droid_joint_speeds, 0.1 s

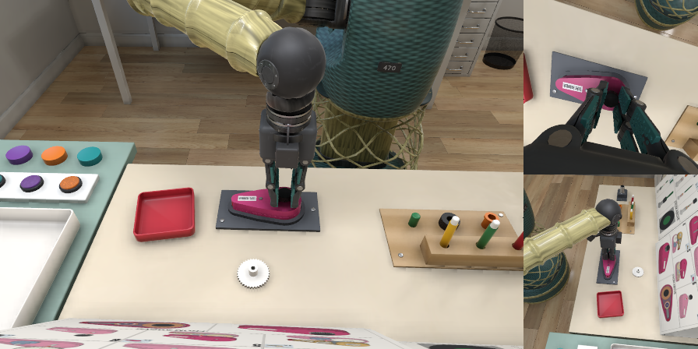R joints 117 47 70 104 108 87 -133, 728 -221 857, 0 0 -100, -10 100 0, 21. Torso joints 395. Camera 1164 -184 1311, -71 -12 -69, -17 99 -1

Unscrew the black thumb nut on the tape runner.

[-0.02, 0.00, 0.03, 0.00, -0.01, 0.02, -0.62, 0.71, -0.001]
